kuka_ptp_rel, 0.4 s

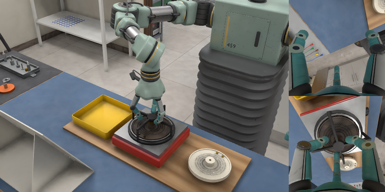R joints 99 28 -97 89 -116 106 73, 542 -133 129, -1 0 -100, -70 72 0, 49, tips 0 -32 147, 28 16 147, -28 16 147. L joints 110 52 -95 82 -125 128 -104, 528 369 239, 0 0 -100, 0 -100 0, 142, tips 0 82 147, 71 -41 147, -71 -41 147. Torso joints 355. Base. Camera 1244 338 779, -68 -48 -56, -57 82 0

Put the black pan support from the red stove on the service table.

R: GRIP(18.2)
R: SET_thumb({thumb_x 0.0, thumb_y 9.1, thumb_z -3.9})
R: SET_index({index_x -10.7, index_y -6.4, index_z -5.7})
R: SET_middle({middle_x 10.7, middle_y -6.4, middle_z -5.7})
